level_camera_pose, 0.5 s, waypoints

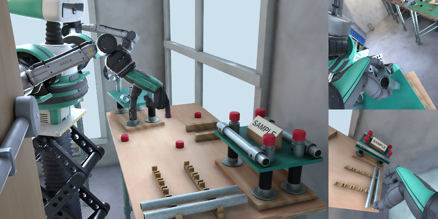R -45 283 815, 0 100 0, 100 0 2, 55, tips 15 -1 124, 15 94 126, 6 44 75, -10 40 67, -21 39 59. L -268 342 1613, 0 100 0, 92 0 40, 64, tips 15 -8 124, 24 -87 125, 6 -87 125, -10 -43 56, -22 -41 51. Base. Camera 566, -1 32 95, 100 3 0
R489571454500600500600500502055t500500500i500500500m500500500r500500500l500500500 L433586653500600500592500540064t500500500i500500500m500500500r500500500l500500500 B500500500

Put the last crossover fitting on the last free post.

Rt500501500 L433596653501600500592499539050t505456489i498525497m500522496
